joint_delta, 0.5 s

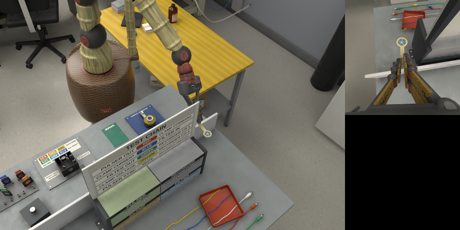R joints -45 -1 39 97 -57 20 -102, 539 400 195, 58 18 -80, 31 -95 1, 5. Torso joints 227. Base. Camera 1333 59 1261, -61 17 -78, 23 97 4

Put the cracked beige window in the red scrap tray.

R532685432339548555484495 B500500500
